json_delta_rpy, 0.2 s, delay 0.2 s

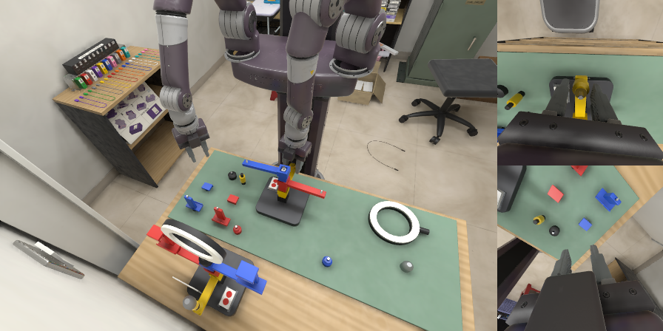R 437 -190 196, 0 0 -100, 76 -65 0, 36. L 307 91 99, 4 -2 -100, 17 99 -2, 39. Base. Camera 809 227 765, -53 -33 -78, -41 90 -11

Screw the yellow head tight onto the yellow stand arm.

{"left": {"position": {"x": -0.2, "y": -0.4, "z": 0.1}, "rotation": {"roll": -0.9, "pitch": 0.7, "yaw": 23.7}}}
